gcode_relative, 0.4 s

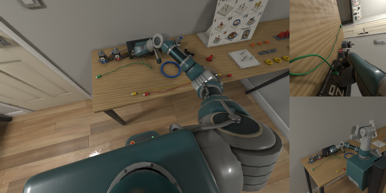R 675 -138 53, 61 -3 -79, 4 100 -1, 5, tips 16 32 124, 16 59 125, 7 45 62, -10 43 55, -22 42 50. Base. Camera 112 -20 563, 40 -11 -91, -27 -96 0

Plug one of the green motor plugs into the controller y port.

G91 G1 X4.3 Y0.1 Z0.6 A0.0 B0.0 C0.0 S0.0
M100 (thumb) 0.3 4.9 -2.3
M100 (index) 1.1 -3.6 -2.1
